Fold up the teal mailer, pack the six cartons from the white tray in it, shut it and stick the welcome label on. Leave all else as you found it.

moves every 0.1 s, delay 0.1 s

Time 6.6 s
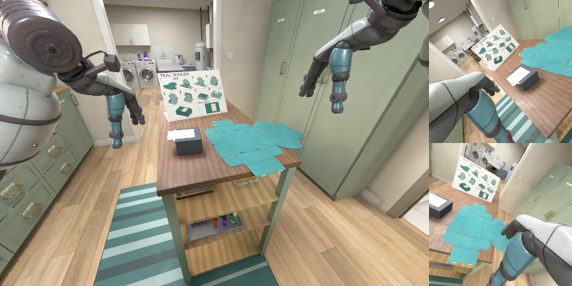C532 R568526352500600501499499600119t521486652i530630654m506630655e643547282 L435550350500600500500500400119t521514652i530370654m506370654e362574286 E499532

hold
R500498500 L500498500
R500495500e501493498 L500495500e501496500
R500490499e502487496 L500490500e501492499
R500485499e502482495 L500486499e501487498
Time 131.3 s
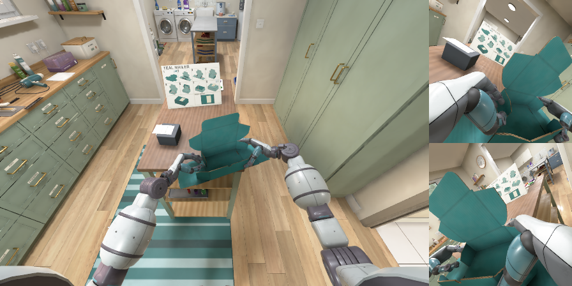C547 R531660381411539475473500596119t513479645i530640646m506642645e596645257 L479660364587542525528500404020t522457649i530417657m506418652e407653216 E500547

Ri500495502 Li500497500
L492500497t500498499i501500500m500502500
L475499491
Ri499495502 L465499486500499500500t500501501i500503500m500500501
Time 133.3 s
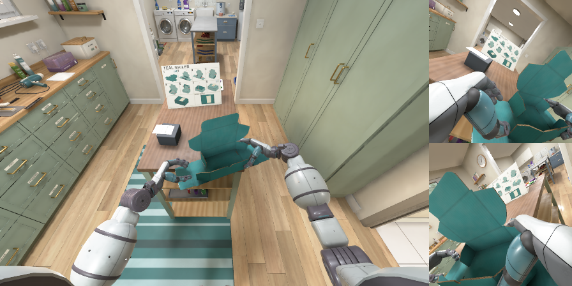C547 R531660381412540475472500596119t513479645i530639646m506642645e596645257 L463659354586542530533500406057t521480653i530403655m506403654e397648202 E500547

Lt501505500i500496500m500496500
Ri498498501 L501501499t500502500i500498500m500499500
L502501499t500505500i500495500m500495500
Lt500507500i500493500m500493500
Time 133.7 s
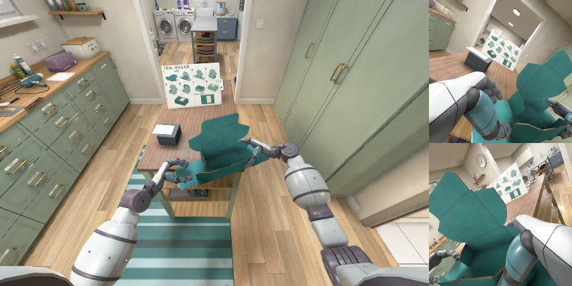C547 R531660381412540475472500596119t513479644i529640646m506642645e596645257 L464659353586542530533500406064t521484653i530400655m506400654e397648202 E500547

L501500499t500510500i500490500m500490500
Lt500510500i500491500m500491500
Ri500497501 L500500500
Lt500503500
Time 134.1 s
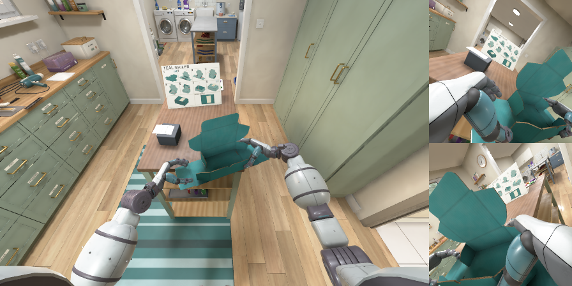C547 R531660381412540475472500596119t513479644i529640645m506642645e596645257 L464659353586542530533500406086t521495653i530389655m506389654e397648201 E500547

hold
Lt500498500
L502500498t500494500i500502500m500502500
L503501497500499500500t500498500i500501500m500501500
L504501496t500497500i500504500m500504500
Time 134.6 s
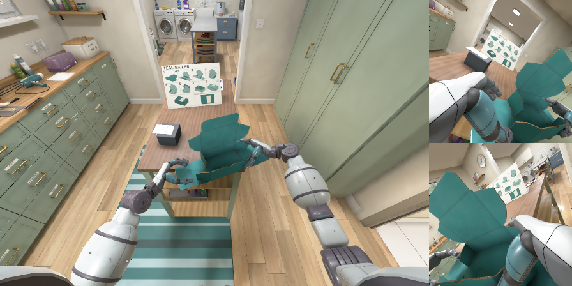C547 R531660381412540475472500596119t513479644i529639646m506642645e596645257 L465660352585542530533500406083t521493653i530389655m506389654e398648201 E500547

Ri500498502 L504500497t500496500i500504500m500505500
L503500497i500504500m500505500
L503501497t500495500i500504500m500505500
Ri499497501 L503501496t500496500i500505500m500505500
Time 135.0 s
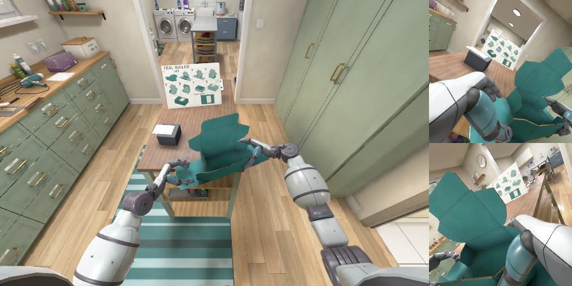C547 R531660381412540475472500596119t514479644i530641646m506642645e596645257 L466660351585542531534500406074t521489653i530394655m506395654e400649199 E500547

L504501496t500495500m500505500
L504501496t500496500i500505500m500505500
L504500497t500496500i500505500m500505500
Ri499497501 L503500497t500496500i500505500m500504500
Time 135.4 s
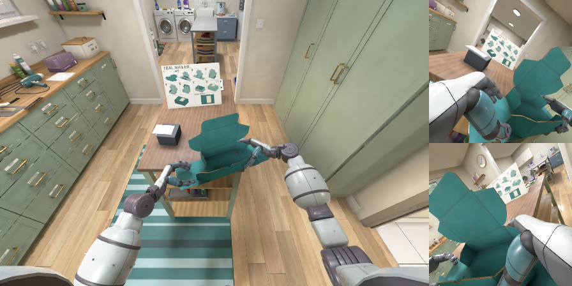C547 R531660381412540475472500596119t514479644i530640646m506642645e596645257 L468660349585542531534500406063t522484653i530400655m506401654e401649197 E500547

L503500497500499500500t500496500i500505500m500505500
L503501496t500496500i500505500m500504500
L504501496t500496500i500505500m500505500
L504501497t500496500i500505500m500504500
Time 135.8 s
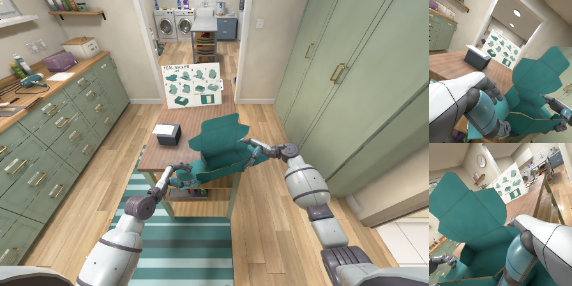C547 R531660381412540475472500596119t513479644i529640646m506642645e596645257 L469660348585542532535501406052t522479653i530406655m506406654e404649195 E500547

L504501498t500496500i500505500m500505500
Ri500497501 L505501499t500496500m500503500
L508500502t500496500m500502500
L511500506t500499500i500502500
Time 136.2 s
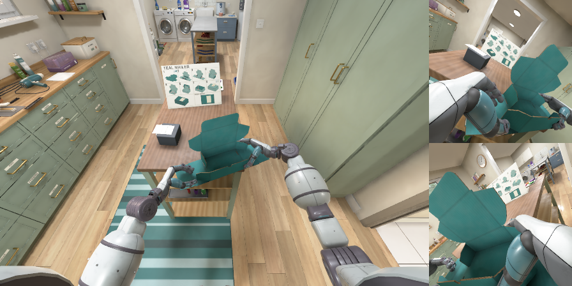C547 R531660381412540475472500596119t513479644i530640646m506642645e596645257 L471660347585542531535500406044t522475653i530411655m506411654e405649195 E500547

L513500509t500495499i500505499m500503499
L512500511t500499500i500501500m500501500
L510500512t500497500i500502500m500501500
L508500513t500501501i500498501m500499501
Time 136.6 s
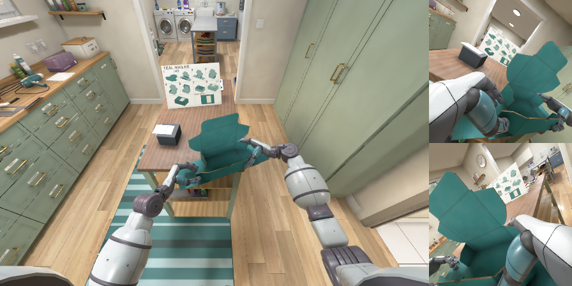C547 R531660381412540475472500596119t513479644i530640646m506642645e596645257 L475660351585542531534500406039t522472653i530414654m506412654e410652198 E500547

L508500515i500498500
L508500515
L509500514
L510500513
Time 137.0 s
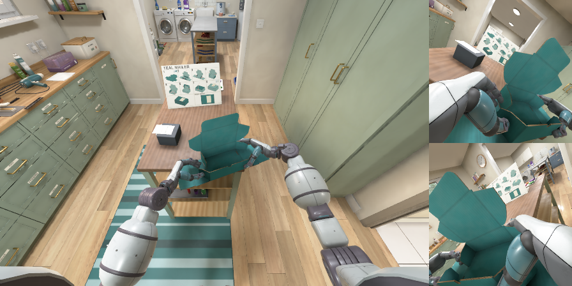C547 R531660381412540475472500596119t513479644i530640646m506642645e596645257 L479660357585542531534500406041t521473654i530412655m506412655e415655206 E500547

L509500510
L505500506
Lt501497499
hold
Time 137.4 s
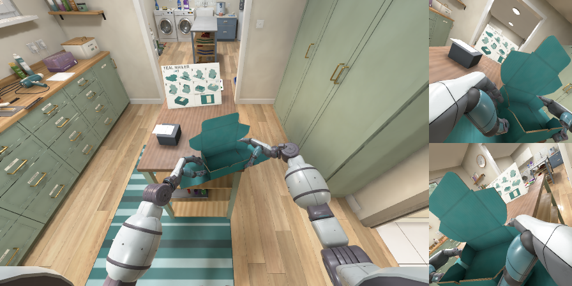C547 R531660381412540475472500596119t513479644i529642645m506642645e596645257 L481660360585542531534500406043t520475654i530411655m506412655e417656208 E500547

Ri500495502m500499501 L501501500500499500500
L502500500500497500500t502496500
Ri500494502 L503500500500491500500t502496500e528504488
L505500500500487500500e541505482
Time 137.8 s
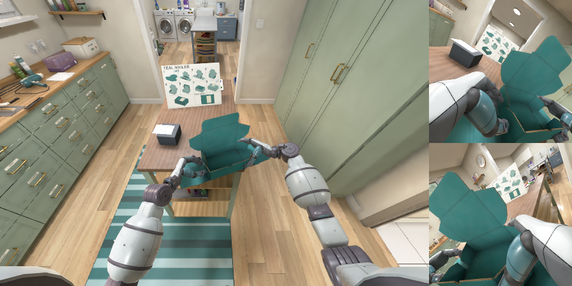C547 R532660381412540475473500596119t513479644i529641645m506642646e597645257 L482660360584542535538500408042t520474653i530411655m506412655e421656206 E500547

L506501499500485500500t503496500e550504480
Ri501494503 L501500497501487500500t502498500i500501500m500501500e538501482
Rt500501501 L492499492t501496499i500503499m500503499e504497484
Rt500502501 L483499488t501493499i500506499m500504499e475494488
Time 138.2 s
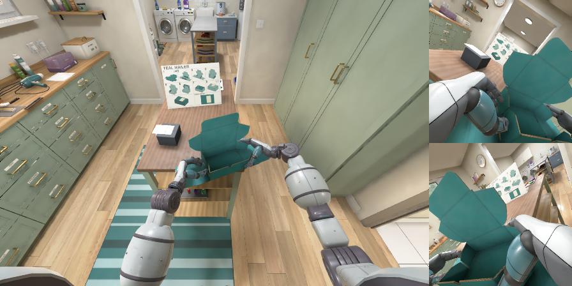C547 R531660381412539474472500596119t514478644i530640645m506642646e596645257 L481660359577542548552500415037t522470653i530412654m506413655e431657199 E500547

L477500486t500492499i500506499m500504499e461492489
Rt500502500 L481500489t500503501i500498501m500500501e465492491
L491499494t500505501i500497501m500498501e481495496
Le494498499
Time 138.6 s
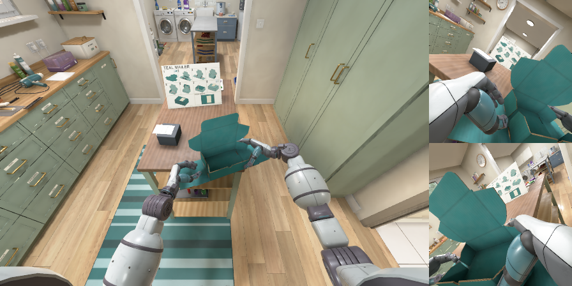C547 R531660381412540474472500596119t514478644i530640646m506642646e597645257 L475660355577542548553500415031t522467653i530415654m506415654e421654196 E500547

Lt500502500
Ri499494502m500500499
hold
hold
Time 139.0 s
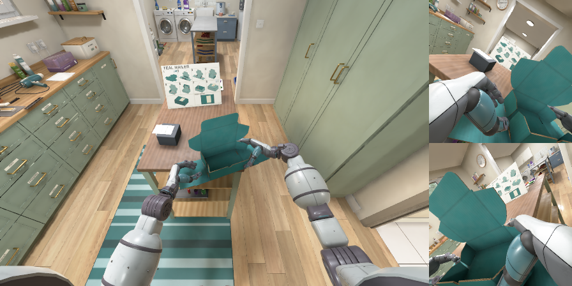C547 R531660381412540474472500596119t514479644i530640645m506642645e596645257 L474660355577542548553500415036t522470653i530414655m506414655e419654196 E500547

L481499492500499500500t500499500m500501500
L462497484500497499500t500495499i500503499m500502499
Rt499502501 L452498480501496498500t500499500i500501500
L454501480501496498500
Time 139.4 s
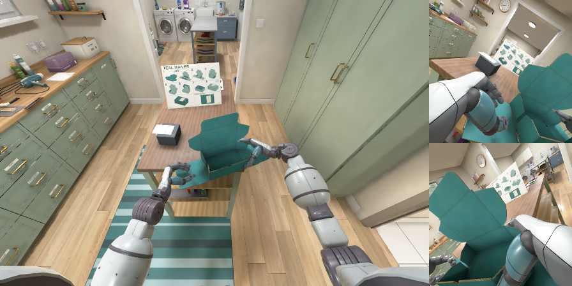C547 R531660381412539474472500596119t514479644i529640645m506642645e596645257 L462659350576541551556500417032t522468653i530416654m506415654e411650189 E500547

Ri500495503 L458510480501495498500t500493499i500504500m500503500
L464520482502494498500t501484497i500510498m500505499
Rt500502500 L476533486502494498500t500501500i500501500m500500501
Rt499502500 L489540492501494499500t500503501i500499500m500500501
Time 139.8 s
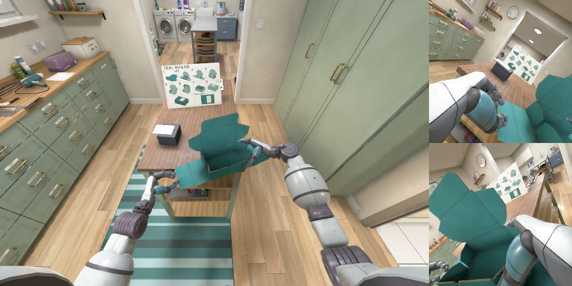C547 R531660381412540474472500596119t514478645i530640646m506642645e596645257 L447666343573537557562500421018t522458651i530422653m506419654e405644178 E500547

L507537502t499508502i500496501
L521530510
Ri499494502 L528515516
L527502514
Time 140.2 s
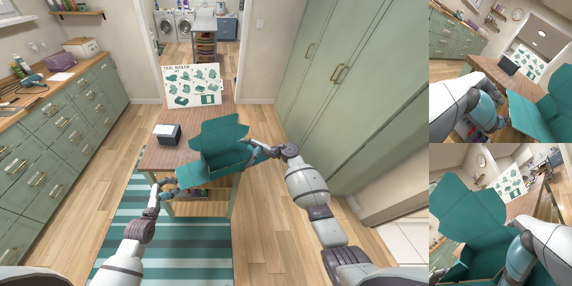C547 R531660381412540474472500596119t514478644i530640646m506642645e596645257 L453678345571537560564500423028t521466653i530418654m506418655e415648181 E500547

L515488508500501501500
L502478502502503502500
L496473500504505503500
L497473501505506504500
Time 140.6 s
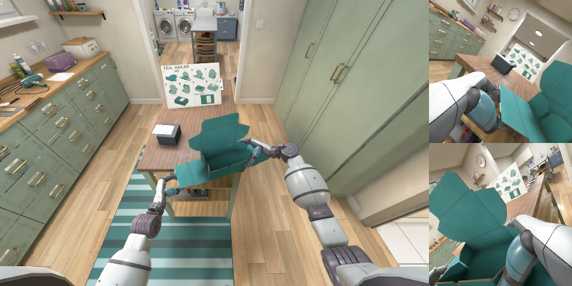C547 R531660381412539474472500596119t514478644i530640646m506642645e596645257 L456671348573537558561504421028t521466653i530418654m506418655e414649183 E500547

L499474503507508506500
L501475504509509508500
L501479505510510509500
Ri499495501 L502482506511511510500
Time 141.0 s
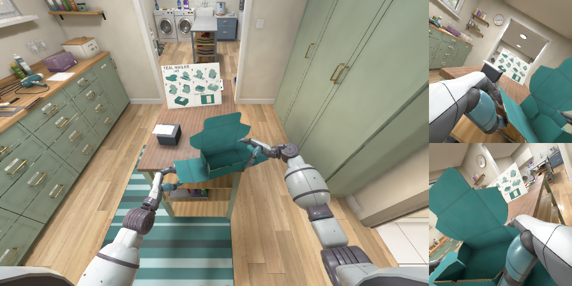C547 R531660381412539475473500596119t514478644i530640646m506642645e596645257 L456660349575539554550520416028t521466653i530418654m506418655e397645188 E500547

L503485507511511511500
L504486508512511511500
L504486507512511511500i501499501
L503486507511511511500
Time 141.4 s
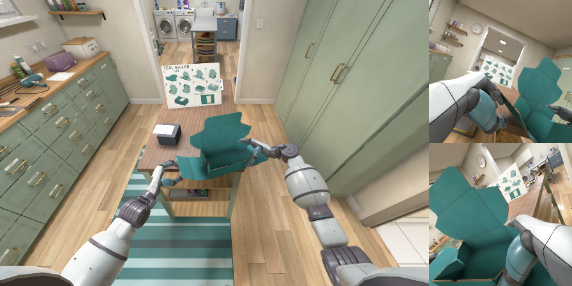C547 R531660381412539475473500596119t514478644i530639645m506642645e596645257 L458654351576542549532541415028t521466653i530418654m506418655e379637200 E500547

Ri499496502 L502491504507507507500
hold
Rm500500501 L501500500500501500500
hold
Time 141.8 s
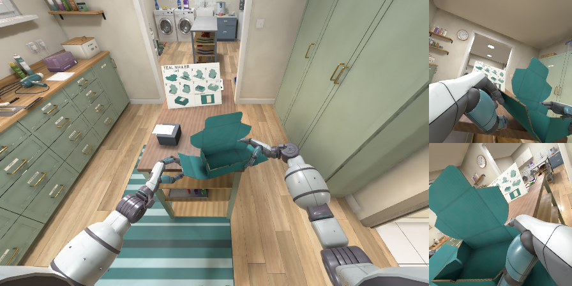C547 R531660381412539475472500596119t514479644i530640645m506642645e596645257 L459652352577544547524548416028t521466653i530417655m506418655e371634205 E500547

hold
Li499500500
Ri499495503 L500500500
L502498502502502502500i500500499
L505496505506506506500
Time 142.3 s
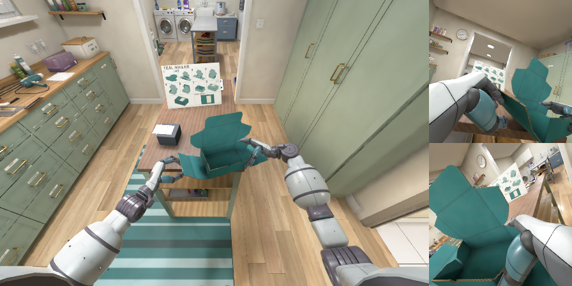C547 R531660381412539475473500596119t514479644i530640645m506642646e596645257 L459652352577544546524548415028t521466653i530418655m506418655e371633205 E500547

L507494508509508509500
L507494509510509510500
Ri499494502 L508493509511510510500i500498501
L507492509511510510500
